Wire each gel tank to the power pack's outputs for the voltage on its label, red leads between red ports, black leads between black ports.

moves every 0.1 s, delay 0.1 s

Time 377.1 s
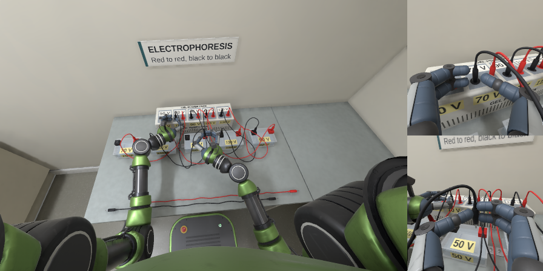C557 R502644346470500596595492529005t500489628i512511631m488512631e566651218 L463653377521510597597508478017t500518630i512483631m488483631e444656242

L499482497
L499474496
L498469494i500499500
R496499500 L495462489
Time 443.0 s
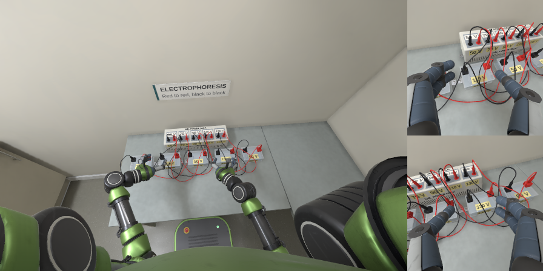C557 R529690332509556582599500489074t500454646i512545647m488545647e571644204 L438689333521556580597500475074t500546646i512455647m488455647e455654221

hold
hold
hold
hold
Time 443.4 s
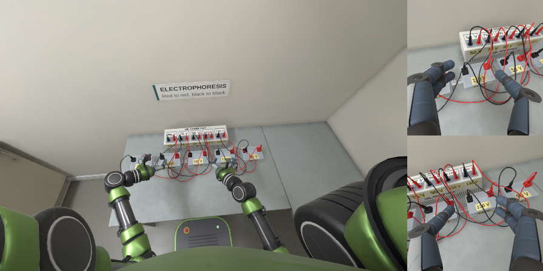C557 R529690332509556582599500489074t500454646i512545647m488545647e571644204 L438690334521556580597500475074t500546646i512455647m488455647e455654221

hold
hold
hold
hold
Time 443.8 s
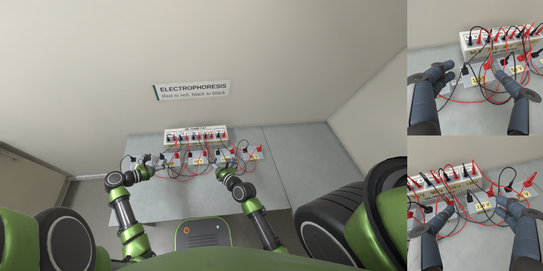C557 R529690332509556582599500489074t500454646i512545647m488545647e571644204 L438690334521556580597500475074t500546646i512455647m488455647e455654221

done
